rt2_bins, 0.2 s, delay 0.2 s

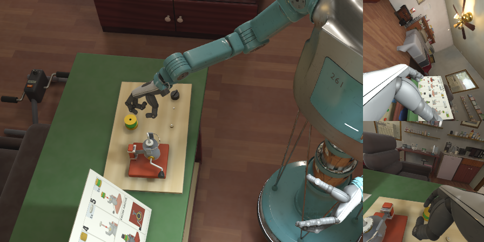R 493 -464 932, 40 28 -87, 48 -88 -6, 17, tips 17 24 107, 17 69 108, 6 44 74. L 379 114 1091, 63 -76 17, -76 -54 37, 96, tips 15 12 123, 21 -106 124, 4 -106 125. Camera 854 301 2159, -31 -45 -84, -78 63 -6

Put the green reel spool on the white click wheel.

0 133 110 112 133 98 102 208 128 128 128 128 128 128 128 128 128 128 128 128 128 128 128 0 128 128 128 128 128 128 128 128 128
